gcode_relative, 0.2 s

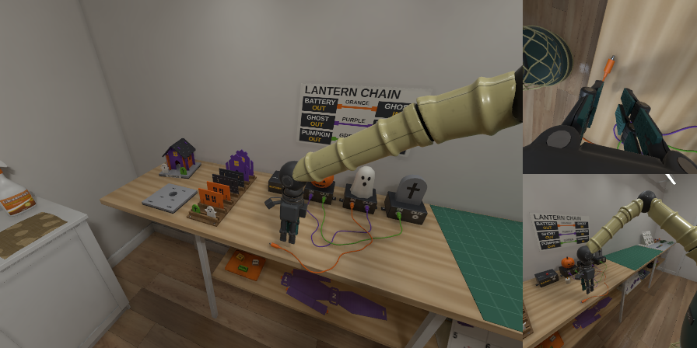R 689 -22 71, 0 -1 -100, 97 -25 0, 32. Base. Camera 140 11 613, 86 10 -49, 12 -99 0

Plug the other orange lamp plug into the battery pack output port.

G91 G1 X-8.4 Y9.6 Z-6.9 A0.3 B-0.2 C0.8 S32.5
